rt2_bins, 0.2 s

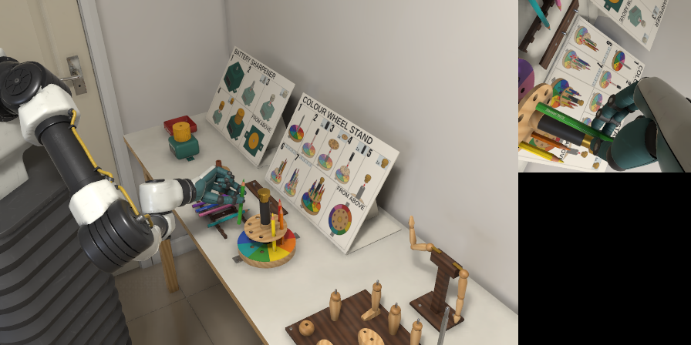R 281 -456 979, 35 -86 -36, 93 38 -1, 7, tips 15 35 124, 24 57 125, 7 57 125, -10 41 63, -22 39 57. Base. Camera -662 -943 1746, 76 35 -55, 38 -92 -5

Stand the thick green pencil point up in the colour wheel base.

0 120 117 128 106 109 134 255 128 128 128 128 128 128 128 128 128 128 128 128 128 128 128 128 128 128
